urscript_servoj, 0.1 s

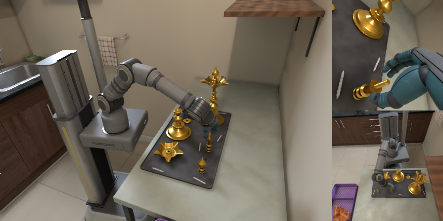R joints 26 37 2 74 38 70 -98, 546 -103 92, 0 0 -100, 50 87 0, 40, tips 13 14 104, 20 66 105, 6 66 105. Torso joints 465. Base. Camera 543 -799 660, -21 81 -54, 98 21 -6
servoj([0.4461, 0.6420, 0.0317, 1.2832, 0.6689, 1.2228, -1.7078])
rq_move(130)
set_thumb([0.013, 0.014, 0.104])
set_index([0.020, 0.066, 0.105])
set_middle([0.006, 0.066, 0.105])
set_torso([0.465])
set_base([0.000, 0.000, 0.0000])

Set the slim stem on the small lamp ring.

servoj([0.4493, 0.6616, 0.0365, 1.3053, 0.6750, 1.1890, -1.7337])
rq_move(151)
set_thumb([0.013, 0.017, 0.104])
set_index([0.020, 0.065, 0.105])
set_middle([0.006, 0.065, 0.105])
